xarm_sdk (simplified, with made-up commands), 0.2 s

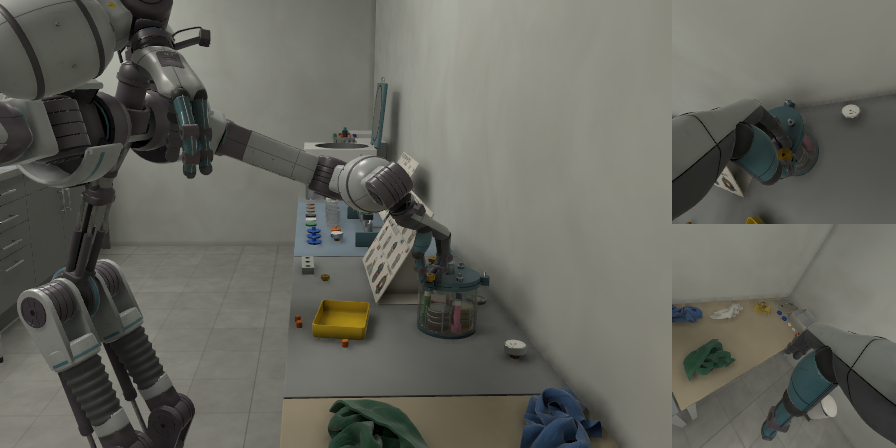R 460 -387 1298, -1 1 -100, 75 -66 -1, 119, tips 21 -14 152, 30 130 154, 6 130 155. L 765 174 968, 1 0 -100, -60 -80 0, 19, tips 22 -38 153, 33 -78 154, 9 -77 154. Base. Camera 953 -1176 1417, -29 93 -24, 95 30 1
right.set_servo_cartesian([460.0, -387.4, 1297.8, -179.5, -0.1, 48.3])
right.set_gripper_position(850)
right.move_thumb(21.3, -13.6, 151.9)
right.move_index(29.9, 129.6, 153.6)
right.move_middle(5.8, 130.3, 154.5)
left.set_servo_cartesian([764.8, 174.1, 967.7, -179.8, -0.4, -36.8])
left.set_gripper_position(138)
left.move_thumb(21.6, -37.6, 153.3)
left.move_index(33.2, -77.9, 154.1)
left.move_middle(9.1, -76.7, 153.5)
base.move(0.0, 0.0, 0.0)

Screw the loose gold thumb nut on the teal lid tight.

right.set_servo_cartesian([459.9, -386.4, 1298.1, -179.5, 0.0, 48.3])
right.move_thumb(21.2, -13.5, 151.9)
right.move_index(30.0, 129.5, 153.6)
right.move_middle(5.7, 130.2, 154.5)
left.set_servo_cartesian([764.3, 176.0, 967.6, -179.8, -0.4, -62.8])
left.set_gripper_position(33)
left.move_thumb(21.6, -45.6, 151.3)
left.move_index(33.2, -75.9, 153.1)
left.move_middle(9.1, -75.7, 153.5)
base.move(0.1, 0.0, 0.0)
